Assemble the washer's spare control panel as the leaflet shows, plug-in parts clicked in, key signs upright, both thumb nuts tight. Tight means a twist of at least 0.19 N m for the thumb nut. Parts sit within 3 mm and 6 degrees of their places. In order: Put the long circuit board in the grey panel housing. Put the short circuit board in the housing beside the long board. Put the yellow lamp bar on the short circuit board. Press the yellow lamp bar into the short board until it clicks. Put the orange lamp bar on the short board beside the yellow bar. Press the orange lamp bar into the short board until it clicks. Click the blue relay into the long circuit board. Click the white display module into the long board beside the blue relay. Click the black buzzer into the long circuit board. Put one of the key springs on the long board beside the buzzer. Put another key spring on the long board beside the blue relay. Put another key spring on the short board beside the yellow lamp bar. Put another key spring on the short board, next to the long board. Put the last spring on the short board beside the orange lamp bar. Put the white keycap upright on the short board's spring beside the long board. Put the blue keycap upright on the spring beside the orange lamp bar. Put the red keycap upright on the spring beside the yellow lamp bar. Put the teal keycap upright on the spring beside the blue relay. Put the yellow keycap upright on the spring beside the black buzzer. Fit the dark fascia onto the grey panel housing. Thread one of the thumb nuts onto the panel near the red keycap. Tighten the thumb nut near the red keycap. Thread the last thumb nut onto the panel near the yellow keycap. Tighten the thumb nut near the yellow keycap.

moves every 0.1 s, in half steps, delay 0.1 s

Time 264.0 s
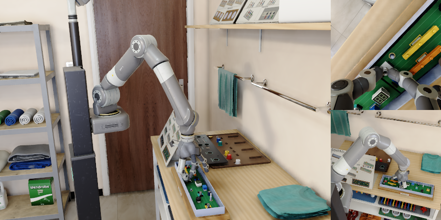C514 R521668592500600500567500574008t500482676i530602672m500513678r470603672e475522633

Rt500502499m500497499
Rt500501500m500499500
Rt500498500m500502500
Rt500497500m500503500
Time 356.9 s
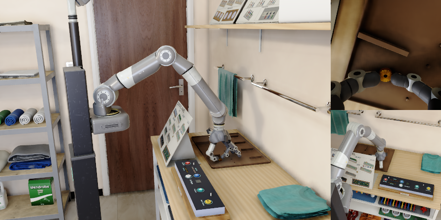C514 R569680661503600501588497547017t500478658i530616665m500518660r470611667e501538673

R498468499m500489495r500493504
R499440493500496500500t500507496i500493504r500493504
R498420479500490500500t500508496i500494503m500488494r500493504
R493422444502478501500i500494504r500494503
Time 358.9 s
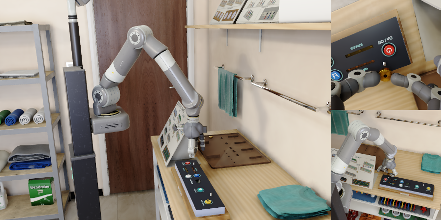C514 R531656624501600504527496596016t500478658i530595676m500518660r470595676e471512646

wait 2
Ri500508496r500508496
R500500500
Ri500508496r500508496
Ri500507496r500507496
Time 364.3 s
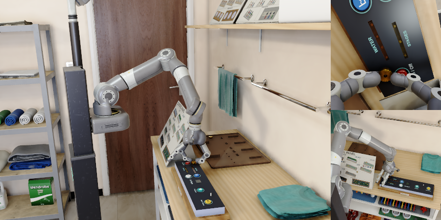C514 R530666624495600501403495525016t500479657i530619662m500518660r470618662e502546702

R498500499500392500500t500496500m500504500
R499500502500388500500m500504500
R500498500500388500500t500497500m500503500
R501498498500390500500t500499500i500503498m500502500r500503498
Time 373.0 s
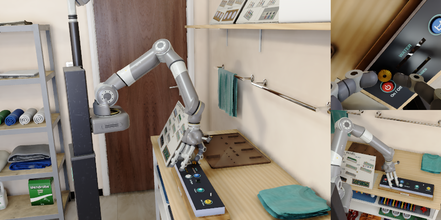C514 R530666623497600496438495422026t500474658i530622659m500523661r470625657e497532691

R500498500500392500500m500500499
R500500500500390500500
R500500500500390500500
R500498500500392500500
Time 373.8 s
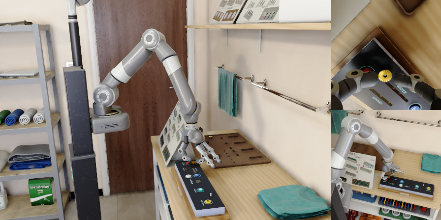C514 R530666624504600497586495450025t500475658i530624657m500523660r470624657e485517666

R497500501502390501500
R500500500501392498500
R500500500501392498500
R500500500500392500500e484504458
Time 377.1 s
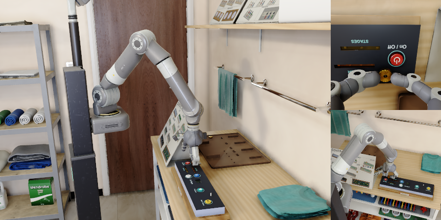C514 R530666624500600505490495599016t500478658i530626655m500518660r470626656e474517639

R502502501500588500500
R502502501500600500500
R502500501500602500500
R502500501500602500500
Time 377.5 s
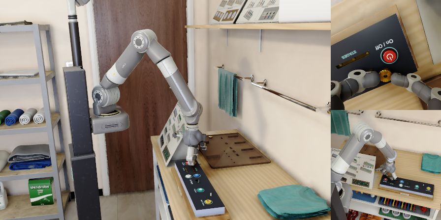C514 R530666624502600504542495591016t500479658i530626656m500518660r470626656e476516644

R501502498500600500500e519498544
R501502498500600500500
R501502498500600500500
R501502498500600500500
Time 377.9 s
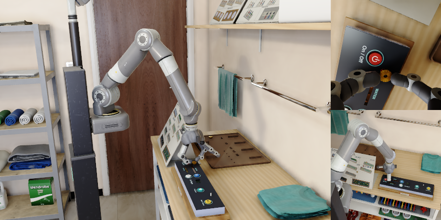C514 R530666624505600502594495533016t500479658i530626656m500518660r470626656e480516654

R501502498500600500500
R501502498500602500500
R499502497498602499500
R499502497498600499500
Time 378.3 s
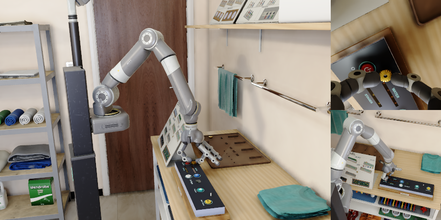C514 R530666624505600498590495456016t500479658i530626656m500518660r470626656e484517664

R499502497500600500500
R499502497500600500500e529528562
R497502497499600502500
R496502498499600502500
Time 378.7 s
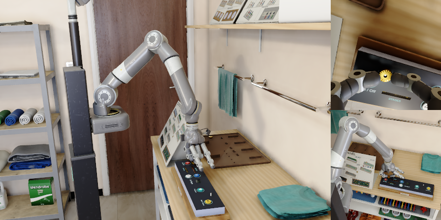C514 R530666624502600496532495405016t500479658i530626656m500518660r470626656e489521677

R496502498500600500500
R496502498500600500500
R496502498499600502500
R497502501499602502500
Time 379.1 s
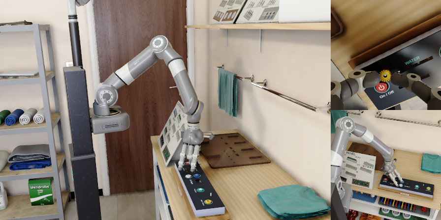C514 R530666624498600496455496411016t500478658i530626656m500518660r470626656e495529688

R497502501499602502500
R497502501500600500500
R497502501500600500500
R497502501500600500500
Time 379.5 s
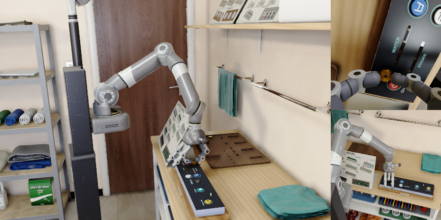C514 R530666624496600498405495470016t500478658i530626656m500518661r470626656e500539697

R497502501499592502500
R497502501501556503500
R497502501502518501500
hold
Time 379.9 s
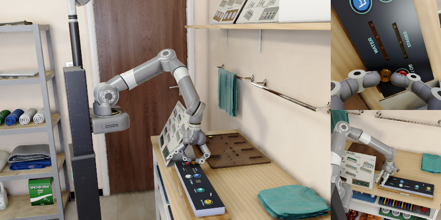C514 R530666624495600501406495532016t500478658i530626656m500518661r470626656e503547702

hold
Rt500504498m500493497r500501499
R499502502500490500500t500500501m500499500r500501500
R497502501500450500500t500498500m500502500
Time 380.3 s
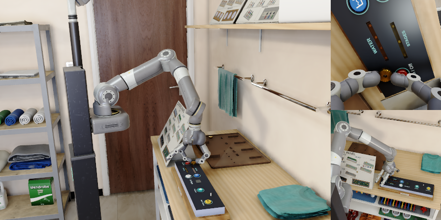C514 R530666624495600502406495533016t500478658i530626656m500518661r470627655e503547702

R498502499500408500500t500497500m500503500
R499500497500392500500t500496500m500505500
R500498500500390500500t500496500m500504500
R500498500500390500500
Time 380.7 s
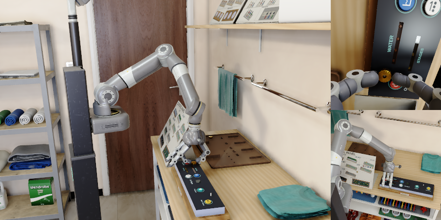C514 R530666623495600499406495465023t500475658i530626656m500521661r470627655e500540697

R502498501500390500500t500499500r500499501
R502500501498390499500t500501500i500499501
R500500500498390499500r500498501
R500498500500392500500r500499501
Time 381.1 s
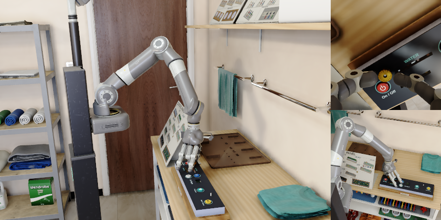C514 R530666624498600495466495406026t500474658i530626656m500523661r470626656e495529688

R501498498500392500500
R500500500500392500500
R500500500500392500500r500499501
R500498500500392500500
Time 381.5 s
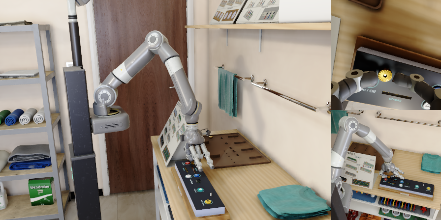C514 R530666624503600495549494413025t500475658i530625657m500523661r470625656e489521676

R500498500500392500500
R500500500502390501500
R499500502502390501500
R500500500500392500500e480494451
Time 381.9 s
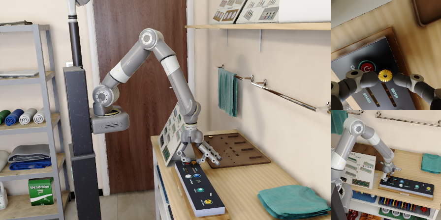C514 R530666624505600499598495481025t500475658i530625657m500523661r470625657e483517662

R500498500500392500500
R499500502500392500500
R500500500500392500500
R500500500502392501500
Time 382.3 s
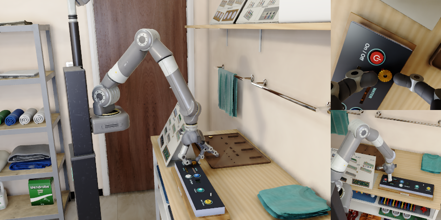C514 R530666624504600503579495561025t500475658i530625657m500523661r470625657e479516651

R500500500502390501500
R498500499500390500500
R498500499500400500500
R499500502500440500500
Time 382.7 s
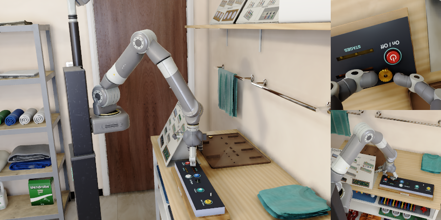C514 R530666624500600505506495600025t500475658i530625657m500523661r470625657e475517641

hold
R500500500500498500500
hold
hold
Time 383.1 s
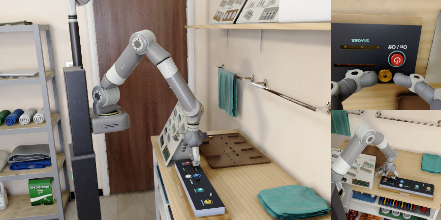C514 R530666624500600505487495599025t500475658i530625657m500523661r470625657e474518639

R500500500500502500500t500504500m500495500
Rt500505500m500494500
R499500502500502500500
Rt500504499m500494499
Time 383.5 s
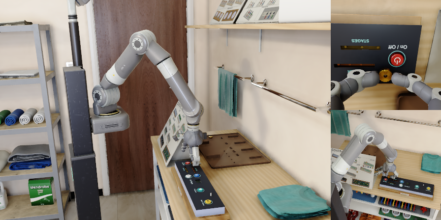C514 R530666624500600505489495599017t500478658i530625657m500519661r470625657e474518639

R500500500500502500500t500500499m500497498
Rt500503497i500497503m500492495r500497502
Rt500506496i500493506m500487493r500493506
R500500500t500508495i500491507m500486492r500493506
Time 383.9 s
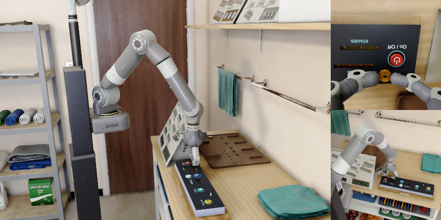C514 R530666624500600505490495599017t500478658i530624658m500518661r470622659e474518639

Rt500509496i500492506m500485493r500492506
Ri500492506r500492506
Ri500508494r500505496
Ri500508494m500485492
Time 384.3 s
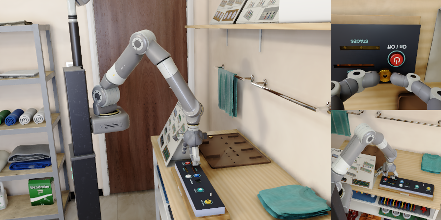C514 R530666624500600505490495599017t500478658i530614665m500518661r470614666e474518639

Rr500506495
Ri500503497r500503497
Ri500503497r500503497
Rr500505495
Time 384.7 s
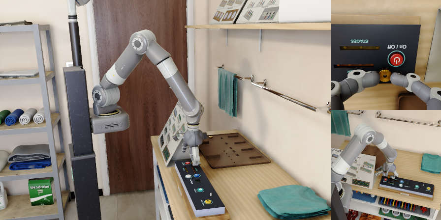C514 R530666624500600505490495599017t500478658i530622660m500518661r470621660e474518639

Ri500503497
hold
hold
hold
R500500500500544500500
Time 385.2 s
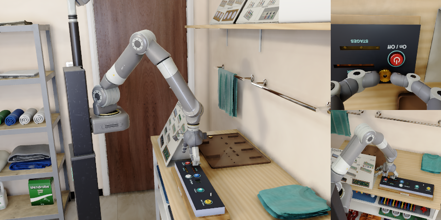C514 R530666624500600505490495599017t500478658i530620661m500518661r470626656e474518639

R500500500500588500500e514494533
R500500500500602500500
R501500498500602500500
R501500498500600500500
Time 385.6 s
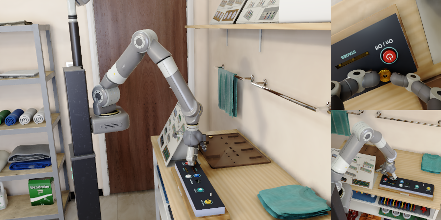C514 R530666624502600505533495594017t500478658i530620661m500518661r470626655e476516644

R501500498500602500500
R501500498500600500500
R501500498500600500500
R499502497500600500500
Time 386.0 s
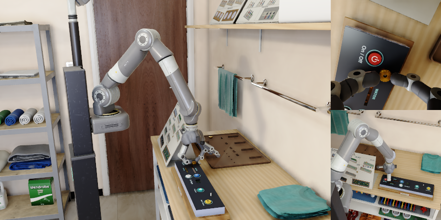C514 R530666624505600502594495533016t500478658i530620661m500518661r470626655e480516653

R499502497500600500500e523508556
R499500497500602500500
R499502497500600500500
R498502499500600500500
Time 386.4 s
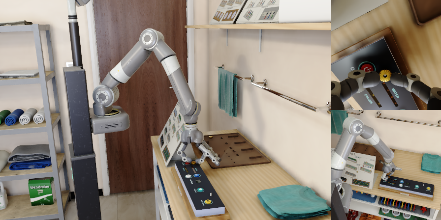C514 R531666624505600498590495456016t500478658i530620661m500518661r470626655e484517665

R498502499499600502500
R498502499499600502500
R498502499497600501500
R496502498498600499500
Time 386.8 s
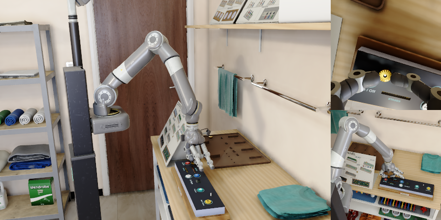C514 R530666624502600496532495405016t500478658i530620661m500518661r470626655e490522677

R498502499500600500500
R498502499500600500500
R498502499499600502500
R497502501499602502500
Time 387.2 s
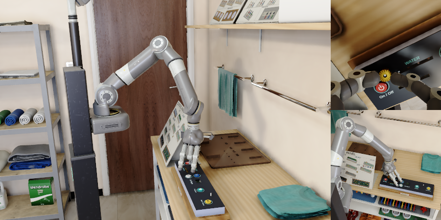C514 R530666623498600496455495411016t500478658i530620661m500518661r470626655e495529689

R497502501500602500500
R497502501500600500500
R497502501500600500500
R497502501500600500500
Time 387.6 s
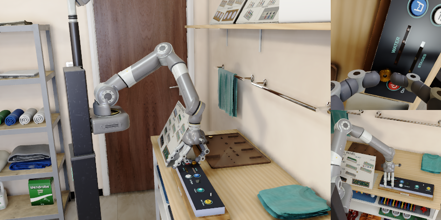C514 R530666624495600499405495470016t500478658i530620661m500517661r470626655e500539697

R499502502500594500500
R500502500499556502500
hold
R500500500502500501500
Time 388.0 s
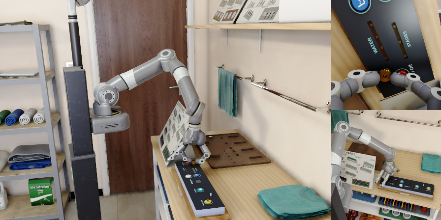C514 R530666624495600501406495533016t500478658i530620661m500518661r470626655e503547703

hold
R500500500500500500500
hold
Rt500507497i500502498m500489494r500499501
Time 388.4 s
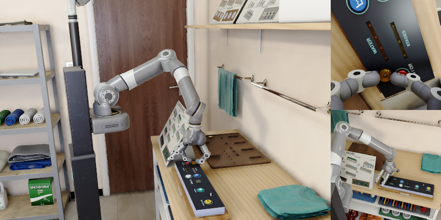C514 R530666624495600502406495533016t500478658i530620661m500518661r470626655e503547702

Rt500502499i500501499m500496498r500500501
R500500500500490500500t500499500i500501500m500501500r500501500
R500502500500450500500t500498500m500502500
R498502499500410500500t500496500m500504500
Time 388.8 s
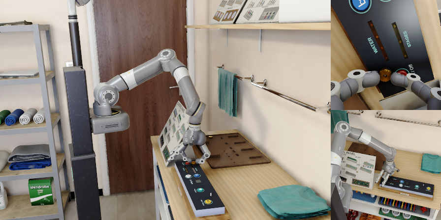C514 R530666624495600501403495525017t500478658i530619662m500518661r470627655e503547702

R498500499500394500500t500495500i500501500m500505500r500502497
R500498500500390500500t500497500i500501499m500505500r500503497
R500498500500390500500t500499500i500503498m500502500r500502498
R500498500500390500500t500501499i500503497m500501499r500502498
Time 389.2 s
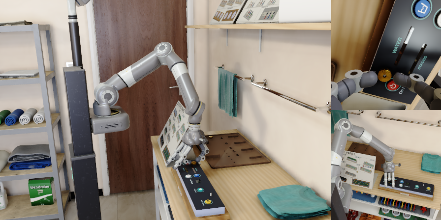C514 R530666624496600497416495446026t500474658i530619662m500523661r470626656e499537696

R501500498500392500500t500501500m500500499r500499500
R500500500500392500500t500501500i500505496
R500498500500390500500r500502498
R502498501500390500500i500504496r500503497e476466452
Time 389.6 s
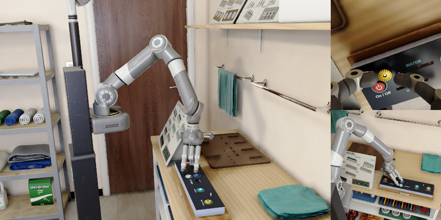C514 R530666624499600495486495401026t500474658i530622660m500523660r470621660e494527685

R500500500500392500500r500503497
R500500500500392500500r500504496
R500498500500392500500
R500498500500392500500r500505496
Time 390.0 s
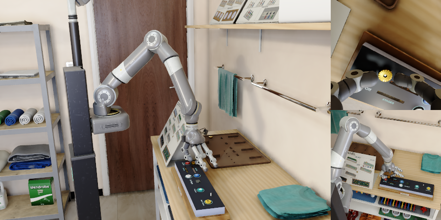C514 R530666624503600495558495419026t500474658i530624657m500523660r470621661e488520673

R500500500502390501500
R500500500502392501500r500503497
R500500500502392501500
R500498500501390498500
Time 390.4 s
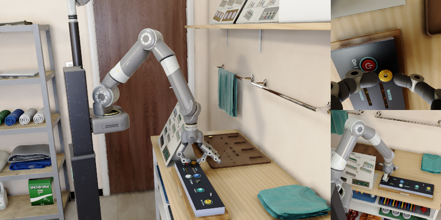C514 R530666624505600500600495501026t500474658i530625657m500523660r470625657e482516660

R500500500501392498500
R500500500500392500500
R499500502500390500500e487506461
R497500501502392501500
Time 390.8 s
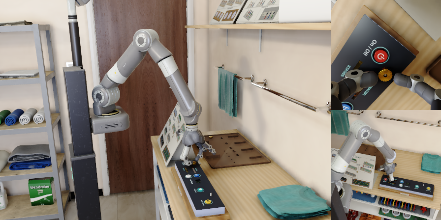C514 R530666624504600503572495569026t500474658i530625657m500523660r470625656e478516648

R500500500500392500500
R501500498500398500500
R499500502500440500500
R500500500500482500500
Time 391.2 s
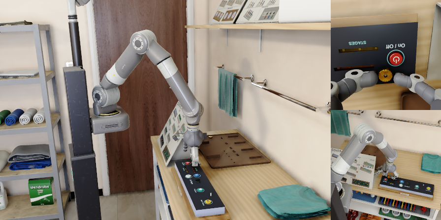C514 R530666624500600505491495599026t500474658i530625657m500523660r470625656e475518640

hold
hold
hold
hold
Rt500505500m500495500
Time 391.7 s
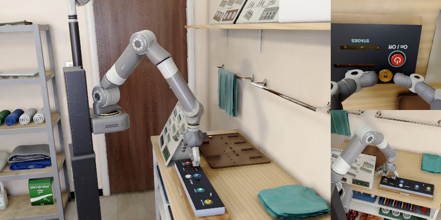C514 R530666624500600505489495599026t500474658i530625657m500523660r470625656e474518639

hold
Rm500495500
R499500502500502500500t500503500m500495500
Rt500498500m500495500
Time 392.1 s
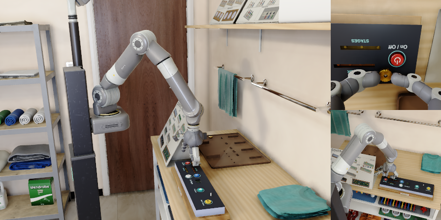C514 R530666624500600505489495599017t500479658i530625657m500518660r470625656e474518639

Rt500500499i500500501m500497499r500499501
Rt500504497i500495505m500493496r500494505
Rt500508496i500493506m500489493r500493506
Rt500508496i500491508m500488493r500493506
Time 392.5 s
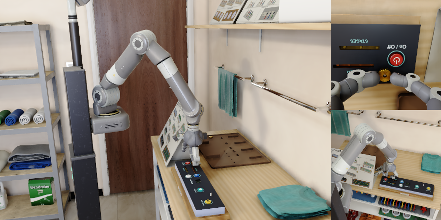C514 R530666624500600505489495599016t500478658i530623659m500517660r470622659e474518639

Rt500510496i500492506m500486493r500492506
Ri500505496r500507494
Ri500505496r500508494
Ri500505496
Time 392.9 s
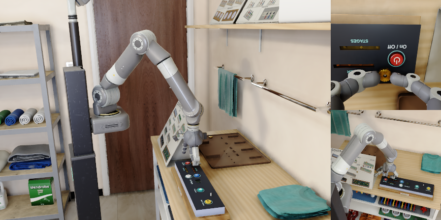C514 R530666624500600505489495599016t500478658i530619662m500517661r470620661e474518639

Rt500509495i500503497r500504497
Rm500485492r500503497
Ri500503497
Ri500504496r500501499
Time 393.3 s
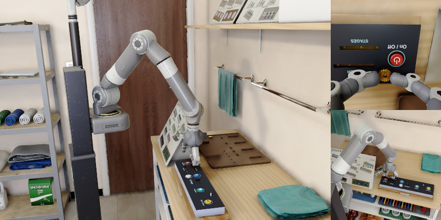C514 R530666624500600505489495599016t500479658i530622659m500517661r470626656e474518639

hold
hold
hold
R500502500500546500500
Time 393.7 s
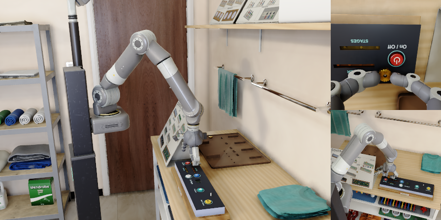C514 R530666624500600505489495599016t500478658i530626656m500517661r470626655e474518639

R500502500500590500500
R500502500500604500500
R500502500500604500500
R500502500500604500500
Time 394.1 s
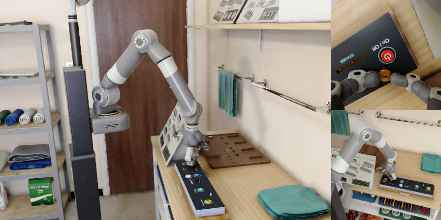C514 R530666624503600504551495586016t500479658i530626655m500517661r470626655e476517644

R501502498500604500500
R501502498500604500500
R501502498500604500500
R499502497500604500500e525504555
